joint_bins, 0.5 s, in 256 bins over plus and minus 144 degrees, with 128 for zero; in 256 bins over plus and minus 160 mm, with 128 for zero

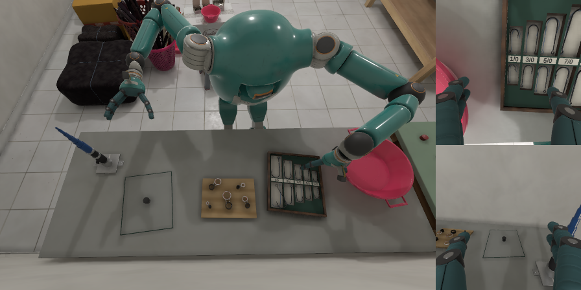R joints -56 27 66 144 156 -14 8, 266 -501 985, 99 -6 -14, -4 -99 12, 126, tips 0 -75 146, 12 74 147, -12 74 147. L joints 93 71 -57 112 87 -94 139, 489 219 810, 0 2 -100, -22 -98 -2, 126, tips 0 75 145, 12 -73 147, -12 -74 147. Torso joints 355. Base. Camera 700 -221 1567, -43 4 -90, 10 99 -1

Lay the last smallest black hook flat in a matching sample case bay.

128 128 128 128 128 128 128 255 128 128 128 128 128 128 128 128 128 128 129 128 130 126 130 118 211 128 116 128 128 141 128 128 140 128 129 128 128 128
